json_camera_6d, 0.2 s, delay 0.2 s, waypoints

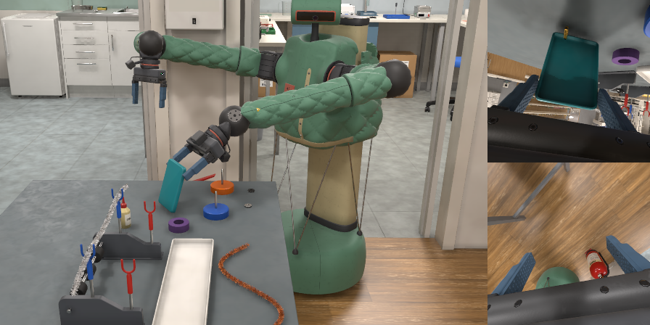R -341 -214 1948, -8 98 21, -87 -17 47, 110. L -176 19 1491, -72 65 -24, 54 30 -78, 89. Camera 654, 1 -94 -35
{"right": {"position": [-0.341, -0.214, 1.948], "rotation": [-0.493, 0.144, -0.858, -0.867, -0.169, 0.470], "gripper": 0.110}, "left": {"position": [-0.176, 0.019, 1.491], "rotation": [0.438, 0.695, 0.570, 0.542, 0.301, -0.785], "gripper": 0.089}}

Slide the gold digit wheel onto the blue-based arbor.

{"right": {"position": [-0.341, -0.214, 1.949], "rotation": [-0.504, 0.148, -0.851, -0.861, -0.170, 0.480], "gripper": 0.110}, "left": {"position": [-0.158, 0.017, 1.496], "rotation": [0.450, 0.693, 0.563, 0.527, 0.303, -0.794], "gripper": 0.079}}
